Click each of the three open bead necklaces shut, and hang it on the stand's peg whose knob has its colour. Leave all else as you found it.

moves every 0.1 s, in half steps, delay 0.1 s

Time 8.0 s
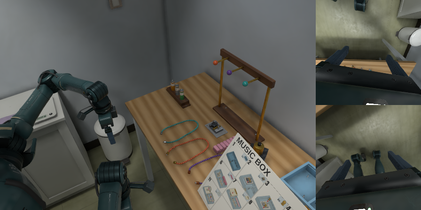C541 R457684338500600500525500403110e455640264 L432682423500600499473500596110e370640464

hold
B503501501
B511504504
B521507507
B531510511
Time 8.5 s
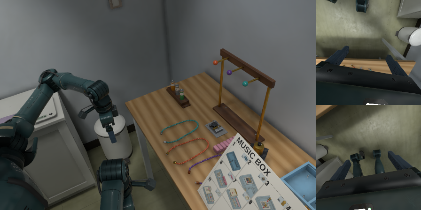C541 R461684341500600500526500404110e459640267 L434682427500600500472500596110e372640467

B541514514
B549517517
B555519518
B560521520
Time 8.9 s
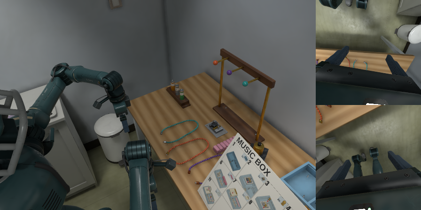C541 R478684359500600500531500405110e480640285 L448682443500600500467500594110e384640480

B561521521
B562522522
B561522522
B559521520
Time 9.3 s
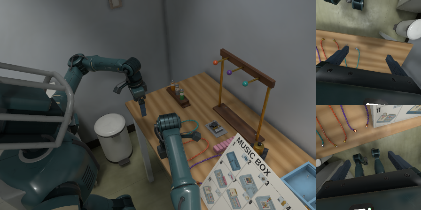C541 R500684384500600500537500407110e507640310 L464682466500600499461500592110e397640499

B553518518
B547516516
B540514514
B531511511
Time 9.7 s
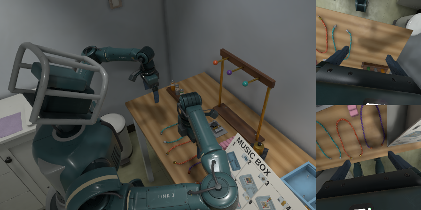C541 R516684404500600500542500409110e526640331 L475682484500600499456501590110e407640514

B521507507
B510503504
hold
hold
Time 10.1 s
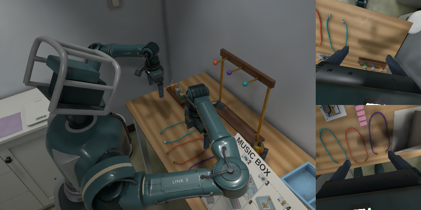C541 R520684410500600500543500410110e531640337 L478682489500600499455501589110e410640518

hold
hold
L501502499500498500460
L501510487500492500460
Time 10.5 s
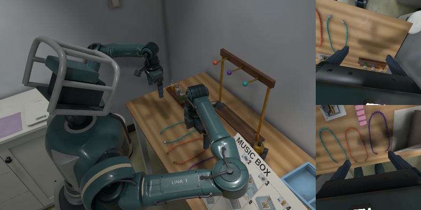C541 R519684410500600500543500410110e531640336 L478682489500600499455500589109e410640517

L503522473500482500460
L508538453500466500460
L511554434500452500460
L513562426500446500460
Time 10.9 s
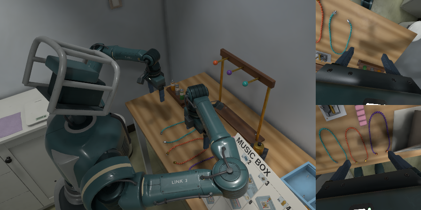C541 R520684410500600500543500410110e531640336 L480690479500600500435500576072e415641517

L512564424500446500460
L511564432499452499460e555510488
L509562443499462499467e545510489
L506556457499476499500
